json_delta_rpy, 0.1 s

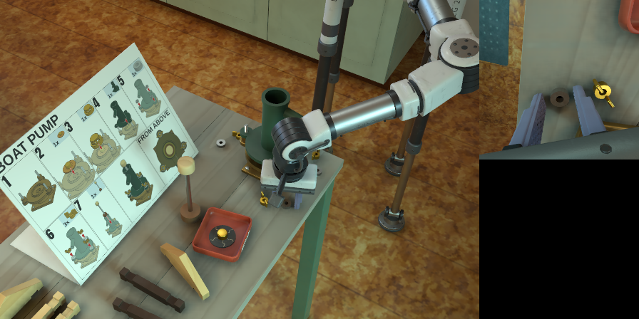R 757 -129 775, -12 -1 -99, 16 -99 -1, 34. Camera 1557 1 1787, -65 -19 -74, -29 96 0

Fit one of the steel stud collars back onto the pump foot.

{"arm": {"grip": 0.00}}
